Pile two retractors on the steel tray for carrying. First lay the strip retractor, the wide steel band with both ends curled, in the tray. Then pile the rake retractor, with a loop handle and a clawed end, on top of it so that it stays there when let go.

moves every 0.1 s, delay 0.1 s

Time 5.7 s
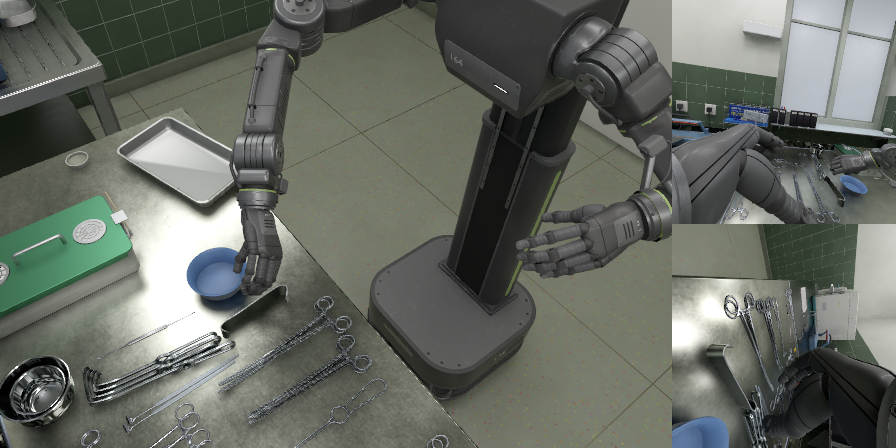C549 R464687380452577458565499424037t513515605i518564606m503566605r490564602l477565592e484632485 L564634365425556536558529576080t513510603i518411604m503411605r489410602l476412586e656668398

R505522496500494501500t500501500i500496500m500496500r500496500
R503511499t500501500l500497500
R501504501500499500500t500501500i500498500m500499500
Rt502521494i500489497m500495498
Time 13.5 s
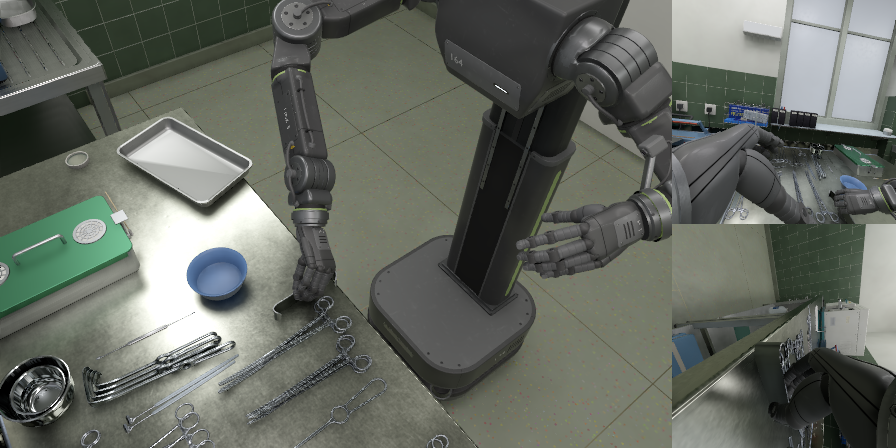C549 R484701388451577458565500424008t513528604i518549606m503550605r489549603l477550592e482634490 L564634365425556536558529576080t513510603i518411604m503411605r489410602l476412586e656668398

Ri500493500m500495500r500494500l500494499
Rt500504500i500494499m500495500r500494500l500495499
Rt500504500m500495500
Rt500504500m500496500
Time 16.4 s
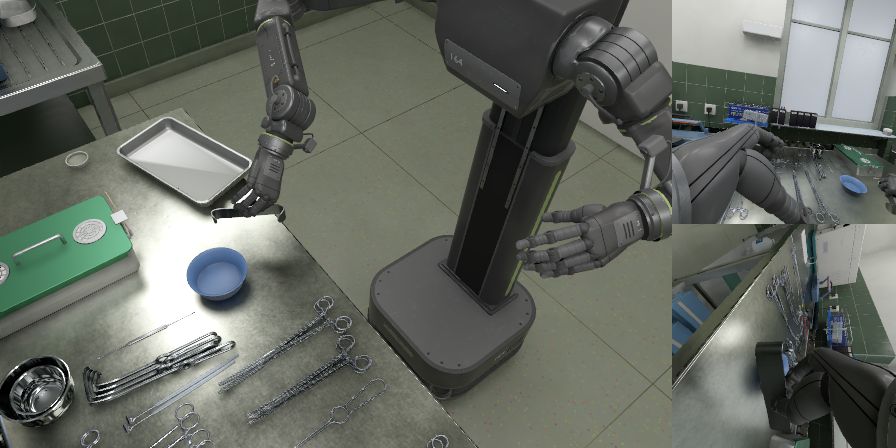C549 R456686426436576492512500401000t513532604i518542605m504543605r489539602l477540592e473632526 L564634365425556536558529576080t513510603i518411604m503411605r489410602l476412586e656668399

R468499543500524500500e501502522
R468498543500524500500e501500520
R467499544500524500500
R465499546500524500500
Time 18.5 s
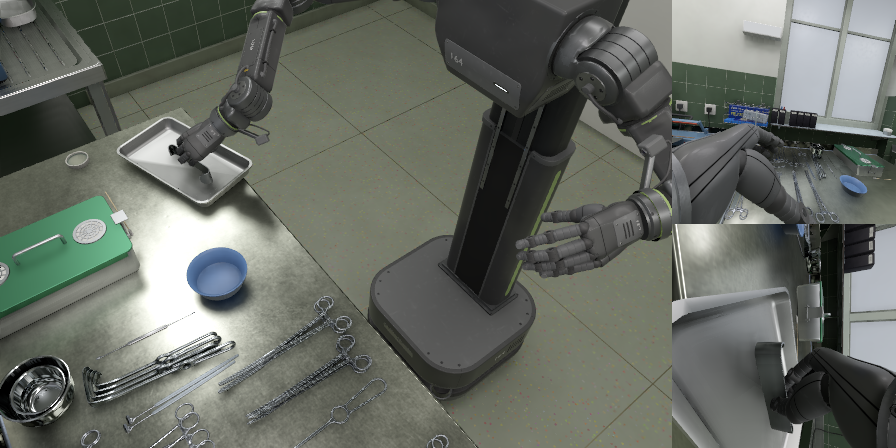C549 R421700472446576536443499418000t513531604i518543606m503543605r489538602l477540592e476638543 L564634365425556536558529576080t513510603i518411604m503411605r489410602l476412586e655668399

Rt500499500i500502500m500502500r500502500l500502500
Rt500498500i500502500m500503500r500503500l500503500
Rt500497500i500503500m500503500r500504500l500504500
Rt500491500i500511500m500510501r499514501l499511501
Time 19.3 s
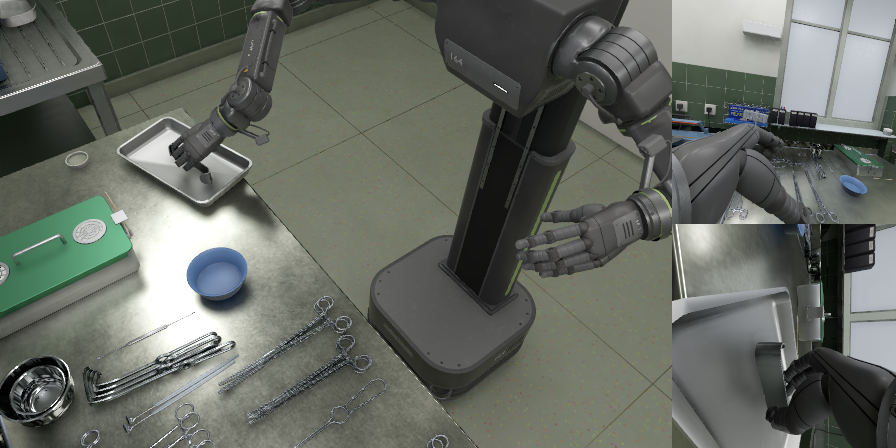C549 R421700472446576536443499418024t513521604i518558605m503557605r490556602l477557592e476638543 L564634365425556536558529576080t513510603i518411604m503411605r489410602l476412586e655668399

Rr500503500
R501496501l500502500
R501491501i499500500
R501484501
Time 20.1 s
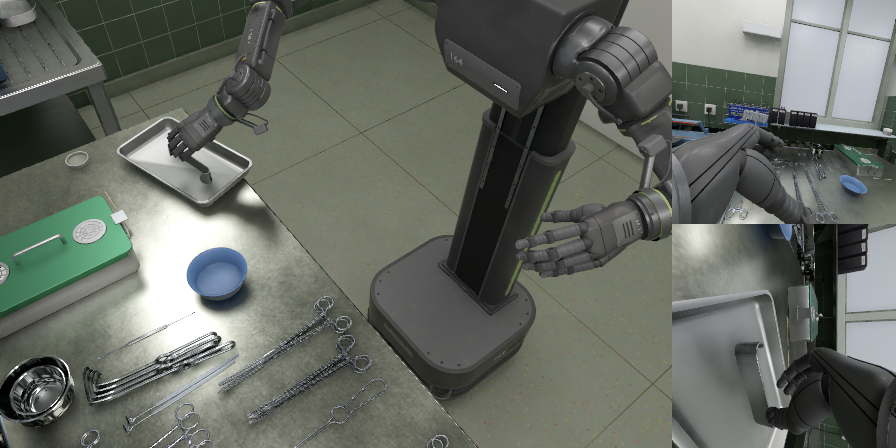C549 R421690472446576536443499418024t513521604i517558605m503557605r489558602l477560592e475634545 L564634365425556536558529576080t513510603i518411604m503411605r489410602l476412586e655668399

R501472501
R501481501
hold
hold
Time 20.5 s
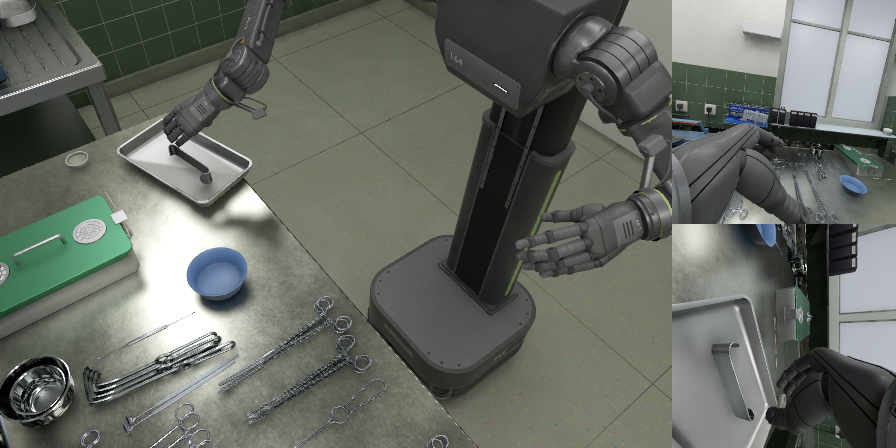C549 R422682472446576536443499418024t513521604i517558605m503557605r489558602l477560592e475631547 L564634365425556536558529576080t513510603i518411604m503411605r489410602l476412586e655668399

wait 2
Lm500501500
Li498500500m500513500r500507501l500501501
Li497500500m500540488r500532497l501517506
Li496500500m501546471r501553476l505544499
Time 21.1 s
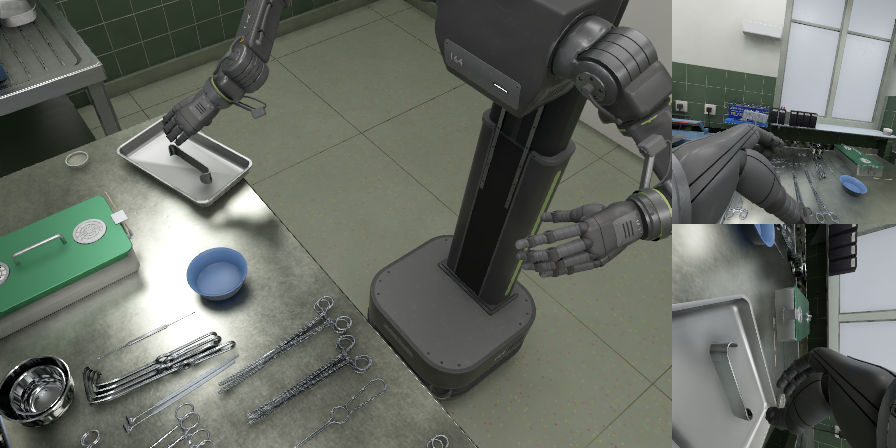C549 R421682472446576536443499418024t513521604i517558605m503557605r489558602l477560592e475631547 L564634365425556536558529576080t513510603i517411604m503419605r489414603l476413586e655668399

Li497500500m502536460r502547460l506553476
Lm502516469r501524459l504535460
Li499500500r501504476
Lm500501495r500500493l500500485
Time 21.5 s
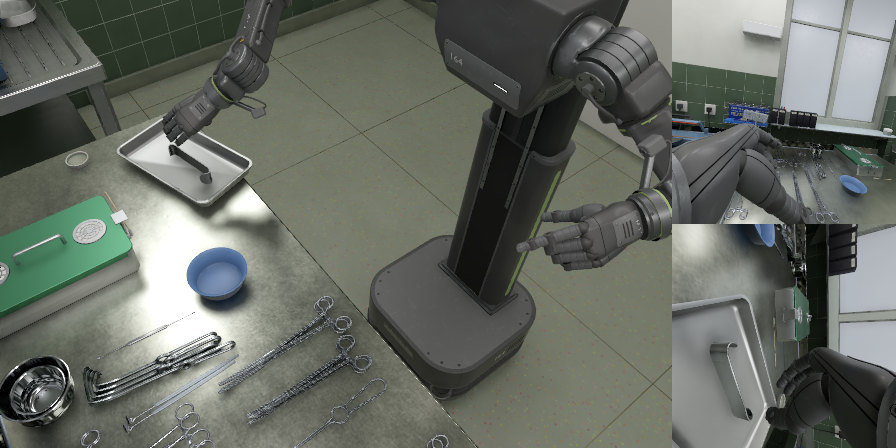C549 R421682472446576536443499418024t513521604i517558605m503557605r489558602l477560592e475631547 L564634365425556536558529576061t513511603i513411604m505463564r491467559l482468555e655668399

Lr500500498l501500498
R499498504500499500500 L498502500t500495501i500505501r500500498l500500498
R495497510e501494506 L493506498500499499500t500491500i500510499
R490494519500497500500 L484514494500497496500t500489495i500511495
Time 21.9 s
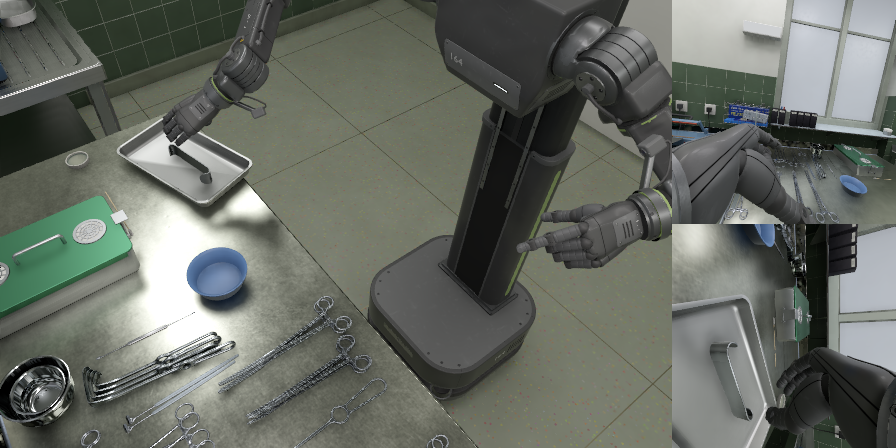C549 R421682472446576536444499417024t513521604i517558605m503557605r489558602l477560592e476631548 L563635365425556536558529576056t513508604i513414605m505463563r491467557l482467552e655668398

R485492529500495500500 L474522490500494494500t500487489i500512488
R480490539500493500500 L465529486500491491500t500488487i500511488
R475488548500490500500 L458535484501489489500t500492494i500505496
R472486553500488500500 L453538482501487486500t500491499i501508499m500500499r500500498l501500499
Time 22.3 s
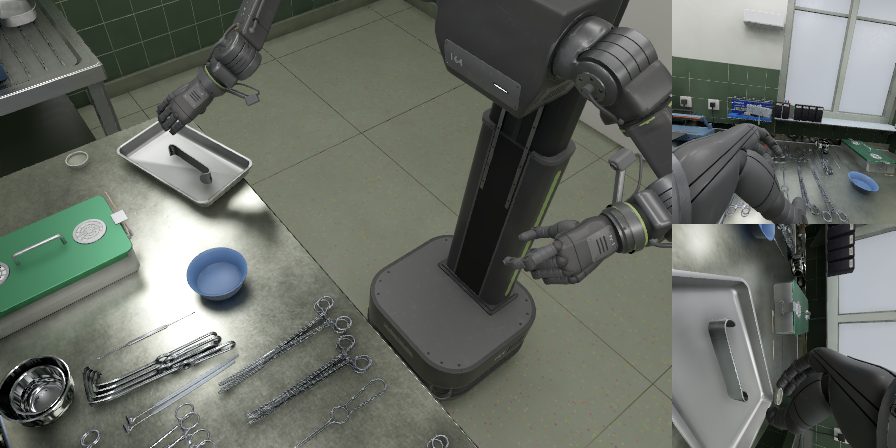C549 R416679482444576533449499414024t513521604i517558605m503557605r489558602l477560592e479628558 L554643361427561531554524580032t513492593i513431593m505463563r491466556l482467551e654663392

R470485555500487500500 L451540482501486485500t500501499i500500498r500500499
R470485555499487500500 L451541481501485484500t500497499i500503499e466468457
R470485556499486500500 L453541479501484483500t501483493i502515493m500500498r500499498l500500498e451487464
R470485556500486500500 L453541478500483483500t500499498i500500499m500500501r500500501l500500501
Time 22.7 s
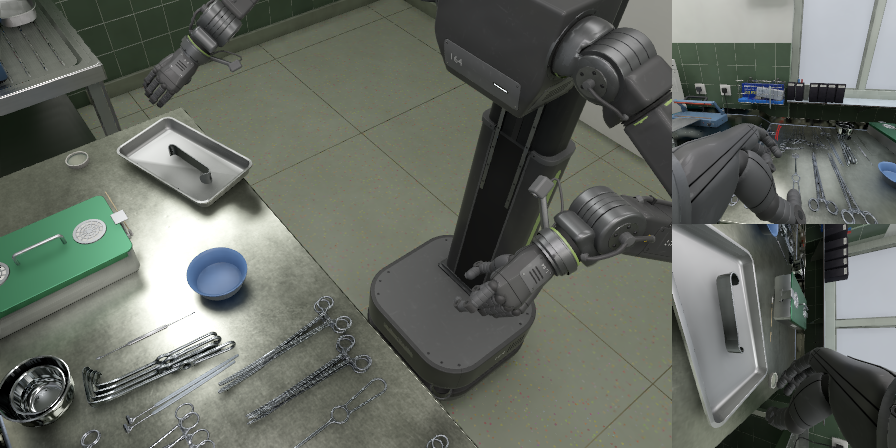C549 R405675500440577523463499407024t513521604i517558605m503557605r489558602l477560592e486625570 L537657354435573522545513589026t513488592i513434592m505463562r491466555l482467550e644654379

R470485556500487501500 L452540478500483483500r500500501l500500501
R471485552500489501500 L450540480500484483500
R474487547500490501500 L448540481501486484500e421519496
R479489539500492500500 L449541482501487485500e426509499
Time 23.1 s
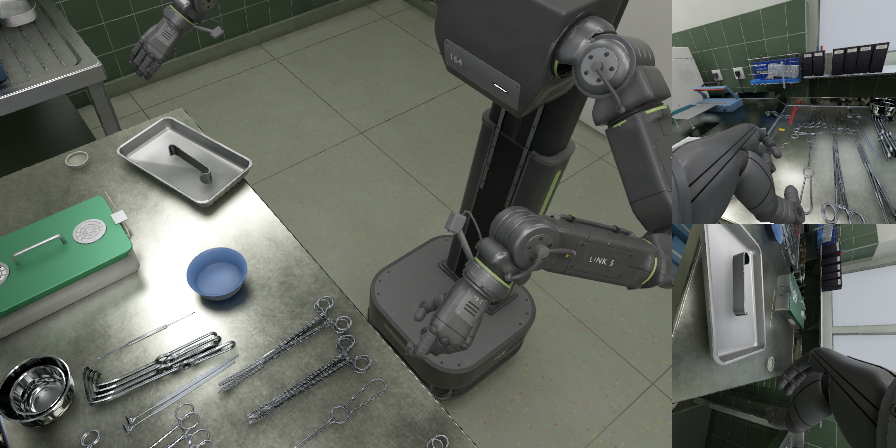C549 R393669521437576513478499402024t513521604i517558605m503557605r489558602l477560592e488624574 L519674345450586511527504596026t513487590i513434591m505463563r492466556l482467550e618662375

R485491529500494500500 L451542482500488486500e430505503
R492493518 L459544484499490489500e440506509
R497496509 L470546488499493493500e455509512
L482543493500496496500
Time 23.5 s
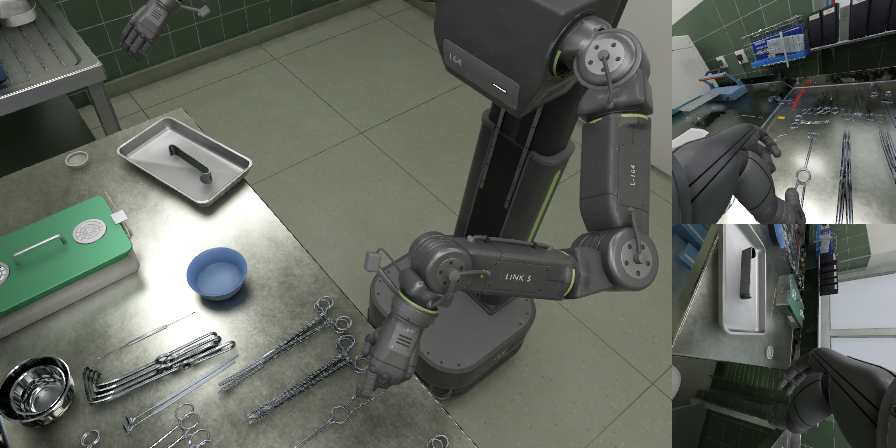C549 R389667529436577510483499401024t513521604i517558605m503557605r489558602l477560592e488624573 L505687340461592506516500599026t513488590i513434591m505463563r492466556l482467550e598664377

R502498500500500501500 L492535496
L498524498
hold
hold
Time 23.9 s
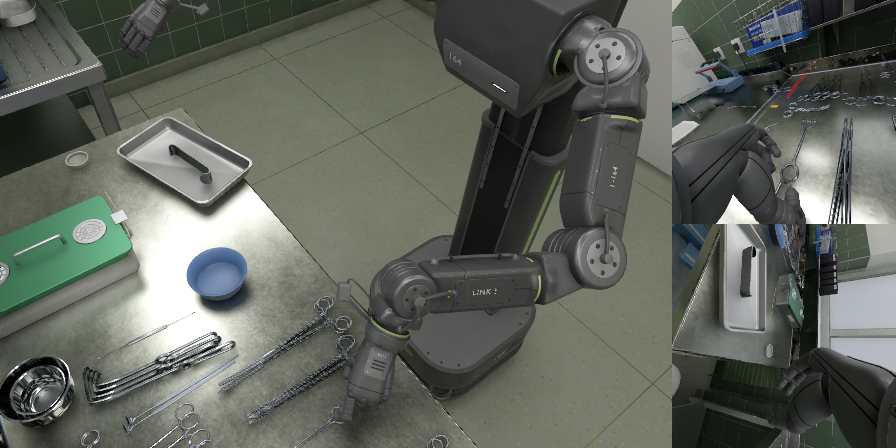C549 R389667529436576510483499401024t513521604i517558605m503557605r489558602l477560592e488624573 L501699338463593506514500599026t513488590i513434591m505463563r492466556l482467550e594667379

hold
L501500500
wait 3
R503499499 L503499500
hold
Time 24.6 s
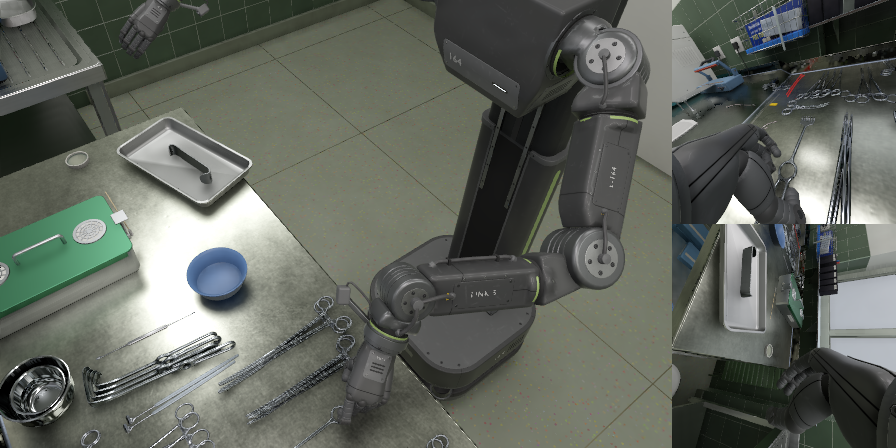C549 R389667529436576510483499401024t513521604i517558605m503557605r489558602l477560592e488624573 L501699338463593505514500599026t513488590i513434591m505463563r492466556l482467550e594667379

hold
R502498499
hold
hold
L499500492
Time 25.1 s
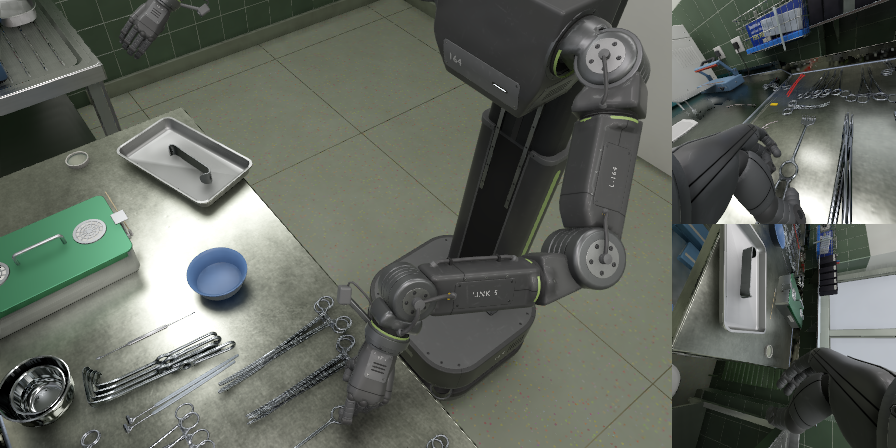C549 R389667528436576510483499401024t513521604i517558605m503557605r489558602l477560592e488624573 L502699338463593505514500599026t513488590i513434591m505463563r492466556l482467550e595667379

L497502486499500501500
L496511484
L497519488
L499522494
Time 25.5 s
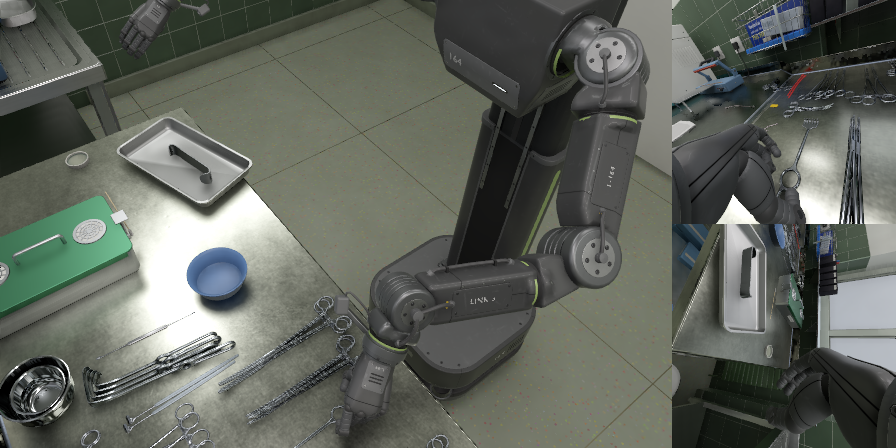C549 R389667528436576510483499401024t513521604i517558605m503557605r489558602l477560592e488624573 L500703334463593505514500599026t513488590i513434591m505463563r492466556l482467550e592667380

L501518497
L502510499
L502504500
hold
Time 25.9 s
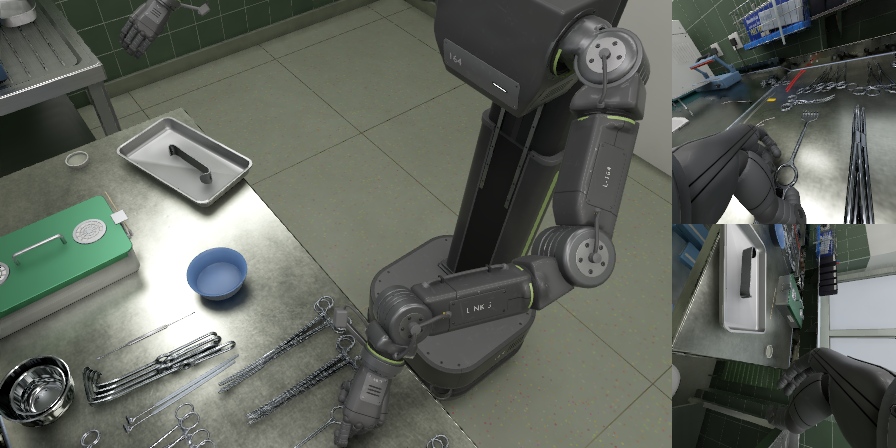C549 R389667529436576510483499401024t513521604i517558605m503557605r489558602l477560592e488624573 L500707333462593505514501599026t514487590i513434591m505463563r492466556l482467550e592668381

hold
Lt499498500i500503500
Lt499496500i500505500
hold
Li500505500
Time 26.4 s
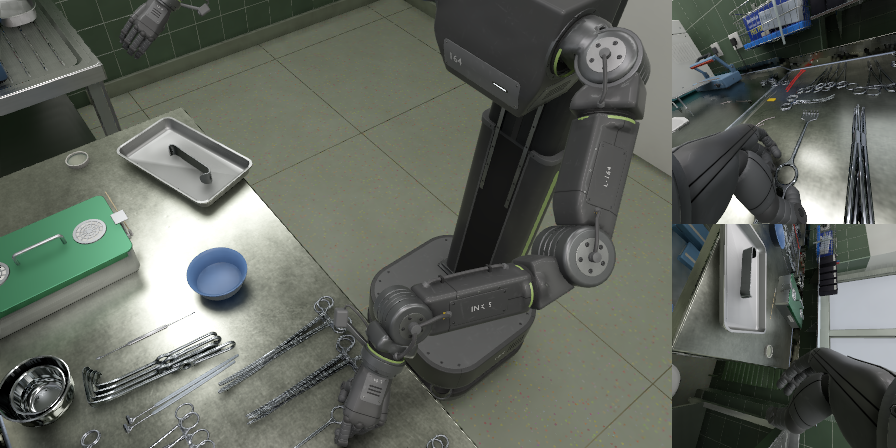C549 R389667529436576510483499401024t513521604i517558605m503557605r489558602l477560592e488624573 L500707333463593505514501599023t514486590i514437591m505463563r492466556l482467550e592668381

Lt499497500i500504500
Li500504500
Lt499503501i501504501
L501502500i501504501
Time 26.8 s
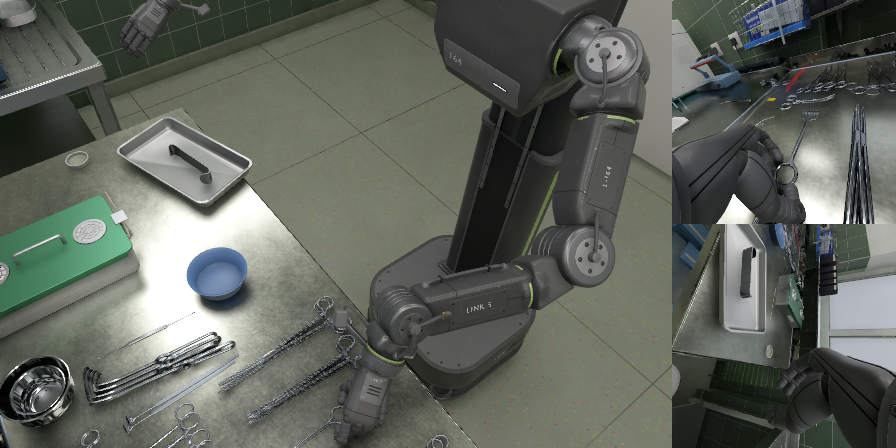C549 R389667529436576510483499401024t513521604i517558605m503557605r489558602l477560592e488624573 L500707333463593505514501599018t514484590i514442591m505463563r492466556l482467550e592668381

Li501504501
Li500505500
Li500505500
Li500505500
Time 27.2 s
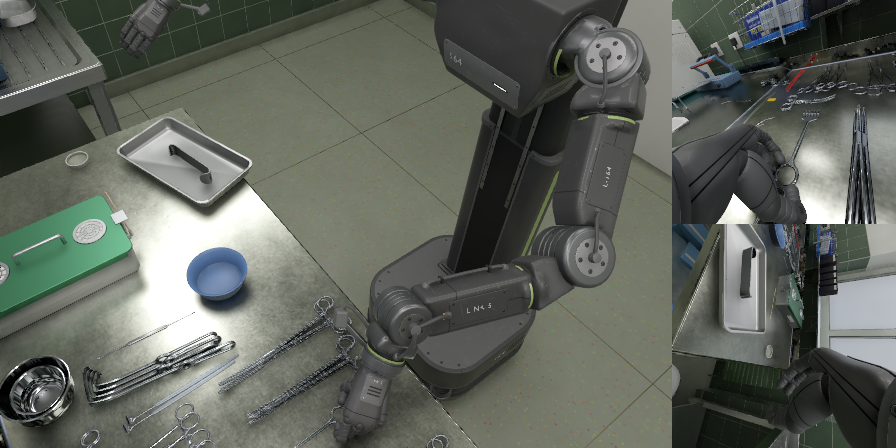C549 R389667528436576510483499401024t513521604i517558605m503557605r489558602l477560592e488624573 L500707333463593505514501599017t515485590i515448592m505463563r492466556l482467550e591668381

Li500505500
Lt499500500i500501499
Lt499497500i501502498m500500499r500500499l500500499
Lt499496500i501503498m500500497r500500497l500500498
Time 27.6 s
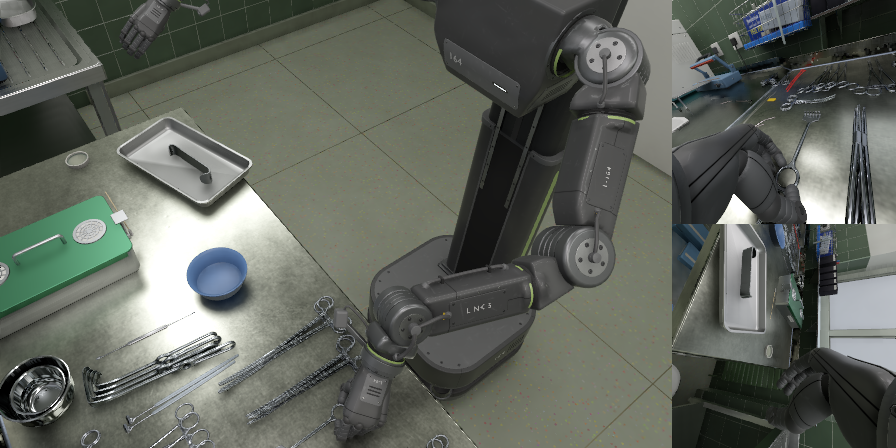C549 R389667529436576510483499401024t513521604i517558605m503557605r489558602l477560592e488624573 L500707333463593505514501599015t515484590i515449591m505463562r492466555l482467550e591668381

Lt499496500
Lt499496499i501506497m500500497l501500498
Lt499496499i501508497m500500497r500500498l501499498
L501499499t499495499i501509496r500500498
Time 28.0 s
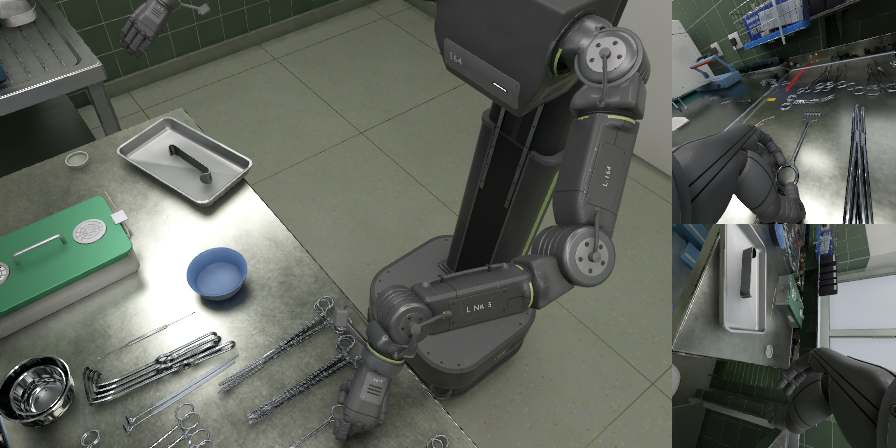C549 R389667529436576510483499401024t513521604i517558605m503557605r489558602l477560592e488624573 L500707333463593505514501599014t515483591i515448592m505463559r492466553l482467548e591668381

L501495499i501508496m500500497r500500498l500500498
L501490499
L501485500t499497497i501508496m500500497r500500498l500500498
L502475501t499499498i501506498r500500498
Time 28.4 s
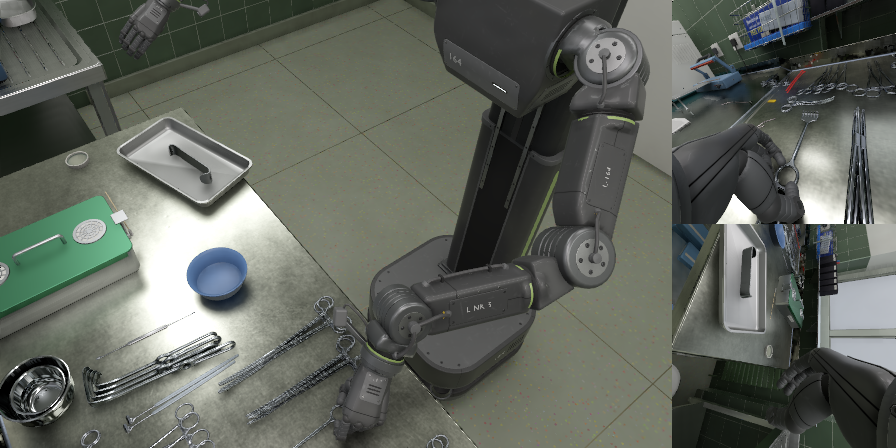C549 R389667528436576510483499401024t513521604i517558605m503557605r489558602l477560592e488624573 L500704333463593505514500599014t515482592i515448592m505463555r492466550l482467545e592667380

L502468501t499500498i501505498m500499499r500499499
L502468500i501506497l500499499
L501474500t499498498i501507496e498489493
L501484500t500497498r500499499
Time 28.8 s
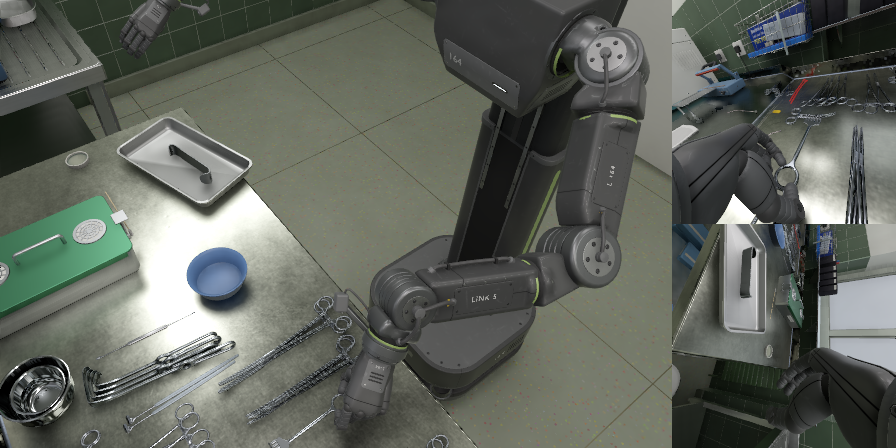C549 R389667529436576510483499401024t513521604i517558605m503557605r489558602l477560592e488624573 L500694333463593505514501599015t514483591i515449592m505462554r492466549l482466544e592664378

L501492500t500496498i501507496m500500499
Lt500495498i501508496r500499498l500499499
hold
Lm500500499
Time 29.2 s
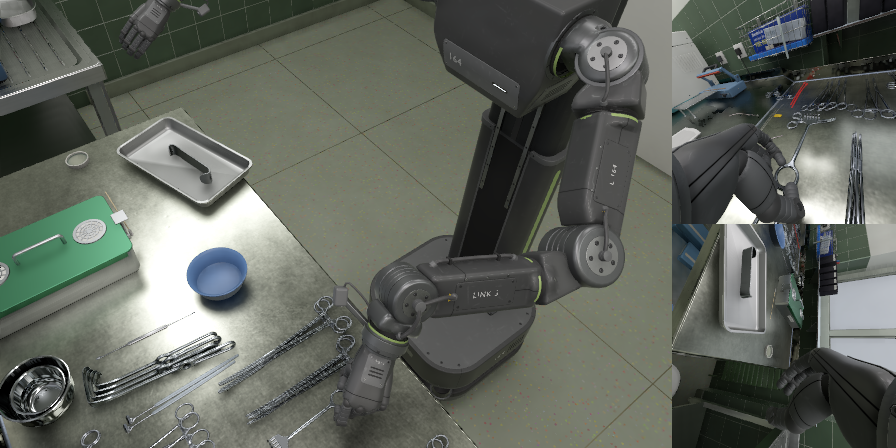C549 R389667528436576510483499401024t513521604i517558605m503557605r489558602l477560592e488624573 L500693333463593505514501599014t514482591i515448593m505463554r492465547l481465543e592663377

R502499499 L501499501r500499499
R505499494498502499500 L498499506500499500500
R508500488497504497500 L495499514500497500500
R513500480494507495500 L490499526500494500500
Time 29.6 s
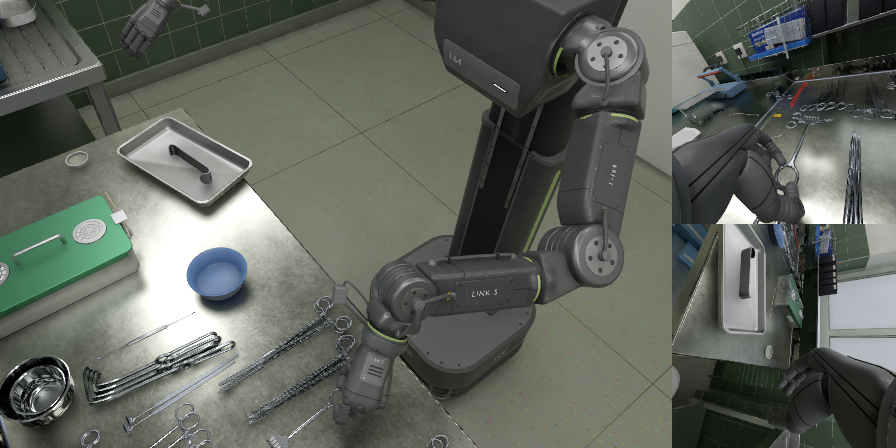C549 R391667526438578510481497402024t513521604i517558605m503557605r489558602l477560592e488624574 L499692336463593504512501599014t514482592i515448593m505462553r492464547l481465543e591663378

R516500474492509493500 L486499535500492500500
R518500472490511492500 L482499540500491500500e479503509
R517500473490512492500 L480498542500491500500t499497498i501508496e481479493
R517500474489512492500 L480498542501490501500t499499498i501506497e479449478
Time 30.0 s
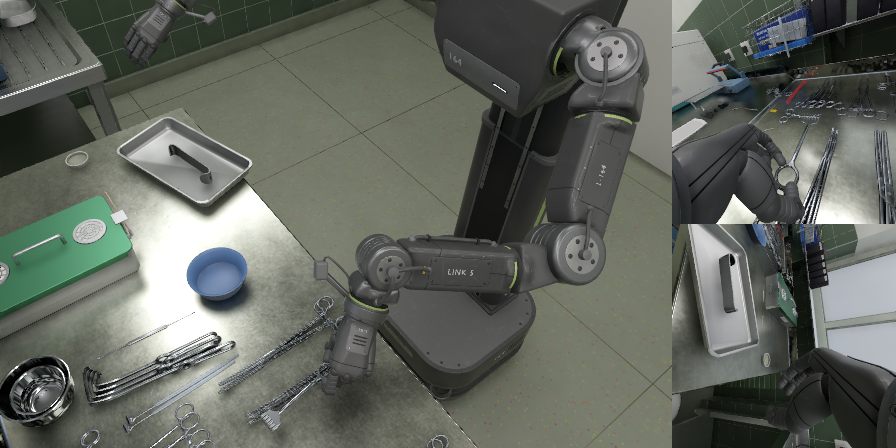C549 R396668517446584509467489406024t513521604i517558605m503557605r489558602l477560592e489624574 L492692350462593500502501600014t514482592i515448593m505462553r492464547l481465543e586664380

R517500474489512491500 L483500541501489500500t499498498r500500501e473425474
R517500474488513490500 L487501540501487500500t500497498i502508496e462421485
R517500474487514490500 L487500541501485499500t500496498e453424501
R517501474487515489500 L484499543501484499500t500495498i502509496r499500499e445434518
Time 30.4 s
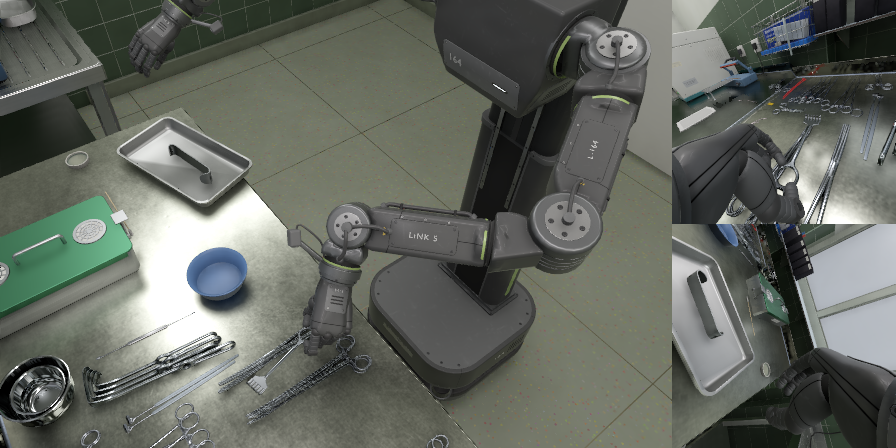C549 R401669509456590505454482413024t513521604i517558605m503557605r489558602l477560592e488623573 L486693363462592495489501599014t514482591i515448593m505462553r492464548l481465543e574640374

R517501474487515489500 L482497545501484499500e442443531
R517501474487516489500 L480497546500485499500e443456541
R517501474486516489500e494498493 L480497547500486499500i501509495e448467548
R517501474486516489500e494498492 L480499546500488500500e454480550
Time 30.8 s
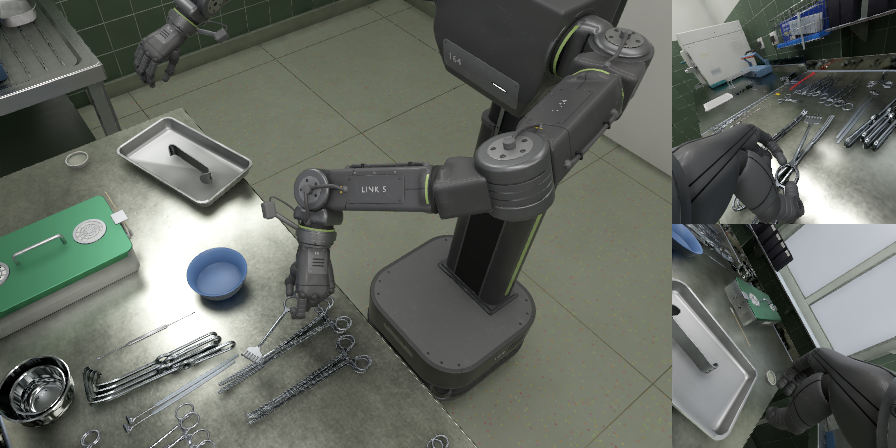C549 R407670500468595497436476427024t513521604i517558605m503557605r489558602l477560592e487623572 L479693378464593488471501596014t515481592i516447593m505462553r491464547l481465543e555623386

R516500474486515489500 L481506544500490500500e461493549
R516500475487515489500 L484517539500493500500e468509544
R516500475487515489500e495504493 L490526527501496500500e480522532
R517501475487516489500e494502490 L495529514501498500500e490528518
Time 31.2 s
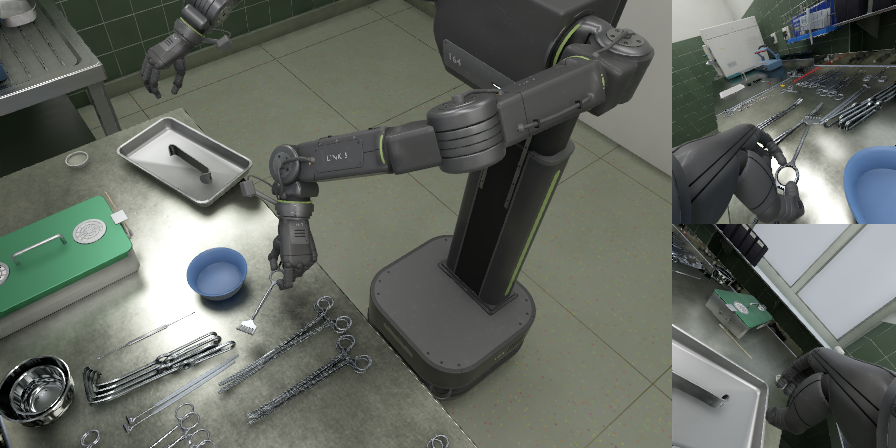C549 R412670491479597487421475444024t513521604i517558605m503557605r489558602l477560592e485623569 L473697392466593485461501592014t515481592i515447593m505462553r491464547l481465543e544623401

R517501474486516489500 L500524504e497525508
R518501474486516489500 L502519501e500521504
R518501474487515489500 L502512500t500499497i501507496e500515503
R518502475487515489500 L502510500t499500498i500505497m500500501r500500501l501501501e499514503
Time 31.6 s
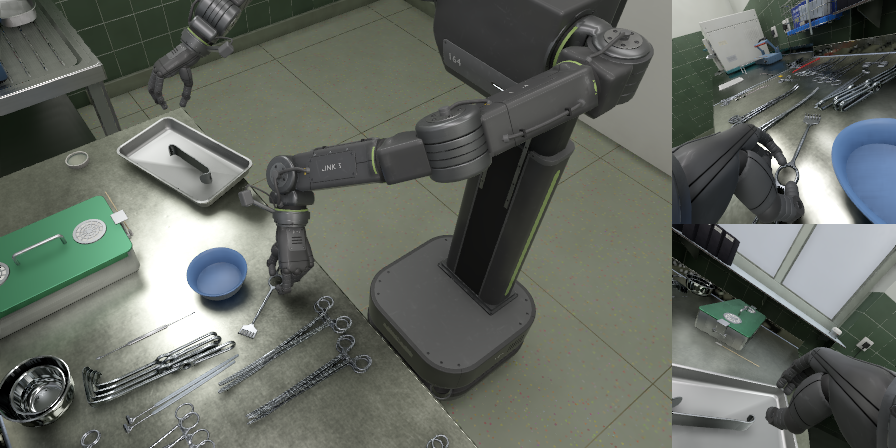C549 R418671481488596474409479464024t513521604i517558605m503557605r489558602l477560592e483623566 L473705393466593485461500592014t515482592i515447593m505462553r491464547l481465543e543630403

R518502473487515489500 Lm500500502r500501502
R518502472486516489500 L501502500l501501502
R520502470487516489500 Lt500499499i501505498m500500502
R521502469487515490500
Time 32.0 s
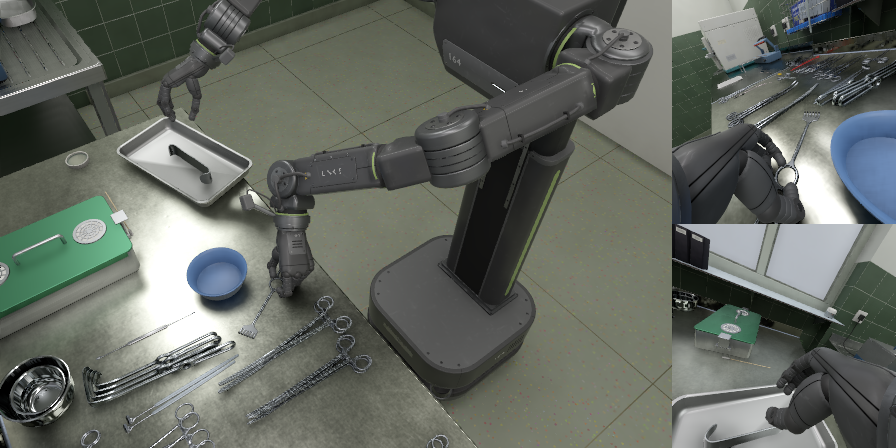C549 R424672470495591459401489487024t513521604i517558605m503557605r489558602l477560592e481625561 L472706393466593485461500592015t514483591i515448592m505463555r491465549l482466545e543632403

R522502469488514491500
R520502470489512491500
R517501475491510493500 L502499500
R513501481494507495500
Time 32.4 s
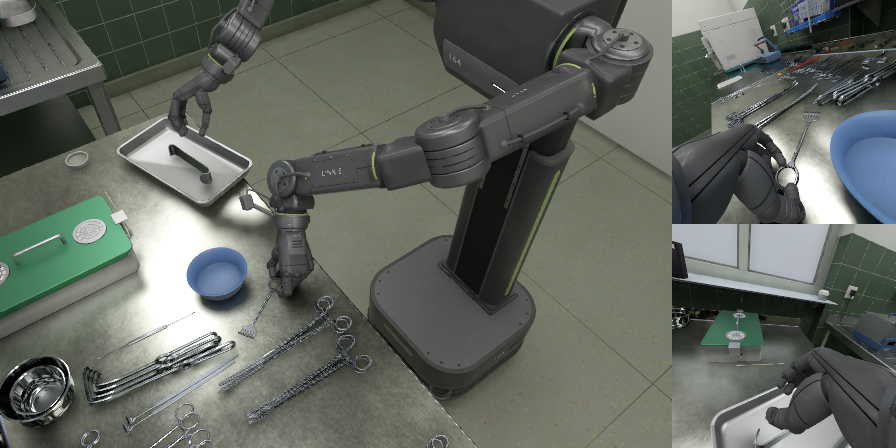C549 R430673461497586449400498501024t513521604i517558605m503557605r489558602l477560592e478627555 L472706393466593485461500592015t515483591i515449592m505463556r491465549l482466545e543632403

R509500489
hold
R503499499499500500500
hold
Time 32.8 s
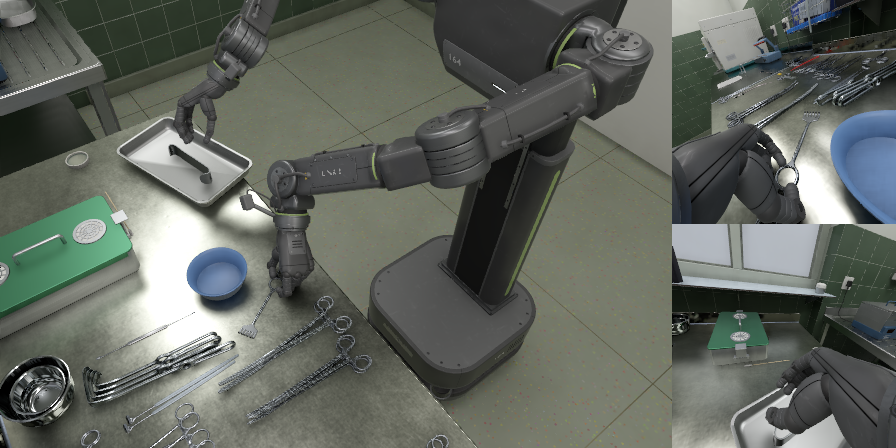C549 R432673458498585447400500504024t513521604i517558605m503557605r489558602l477560592e477628553 L472706393466593485461500592015t515483591i515449592m505463556r491465549l482466545e543632403

R501499500
hold
Lt500499499i501503499r500500501
Lt500499500i500501500r500500501
Lt500501500i500499500r500500499
